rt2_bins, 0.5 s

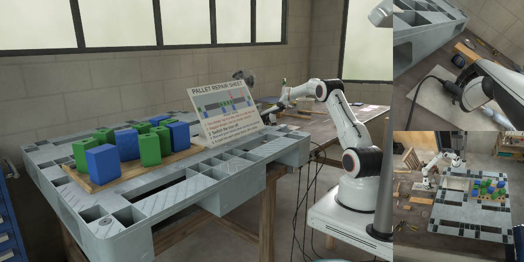R 725 -351 874, 0 10 -100, 100 5 1, 26, tips 22 45 175, 30 93 177, 6 92 177, -18 92 173, -40 93 155. Base. Camera -223 1093 1396, 72 -63 -28, -67 -74 -6

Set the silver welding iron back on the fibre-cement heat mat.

0 128 128 127 128 128 128 194 128 109 134 129 141 131 127 134 129 128 134 129 128 131 128 128 128 128
